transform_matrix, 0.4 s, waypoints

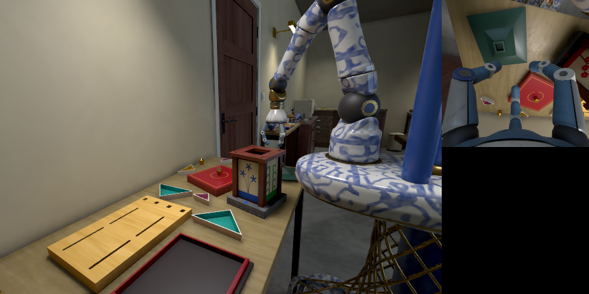R 343 -104 174, 0 1 -100, 34 94 1, 54, tips 0 -35 146, 30 18 146, -31 18 146. Base. Camera 126 775 364, 48 -84 -23, -87 -49 -3
matrix: -0.941 0.339 -0.001 0.343 0.339 0.941 0.010 -0.104 0.004 0.009 -1.000 0.174; gripper: 0.054; thumb: 0.000 -0.035 0.146; index: 0.030 0.018 0.146; middle: -0.031 0.018 0.146
base: 0.000 0.000 0.000

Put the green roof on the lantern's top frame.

matrix: -0.973 0.229 -0.006 0.334 0.229 0.973 0.001 -0.149 0.006 0.000 -1.000 0.106
